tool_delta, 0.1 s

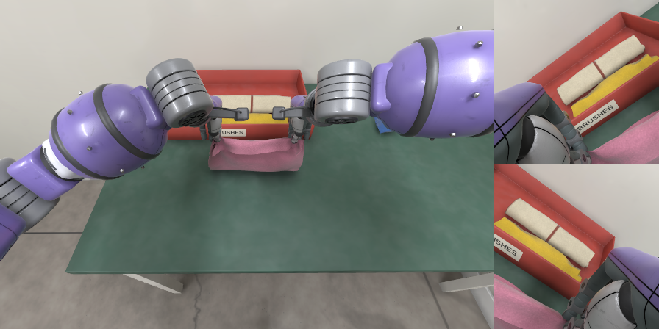R 112 373 352, 0 100 1, 0 -1 100, 0, tips 16 40 124, 22 51 125, 4 47 125, -13 47 122. L -74 373 353, 0 100 1, 0 1 -100, 0, tips 19 -43 122, 20 -55 125, 5 -43 123, -13 -47 121. Base. Head 0 54. Camera 549, 0 81 59, 100 0 0

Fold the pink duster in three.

R500478519503500500500t505536480i497478488m502488493r500500500 L499522519496500500500t502468481i500521490m500506496 B500500500 E499500
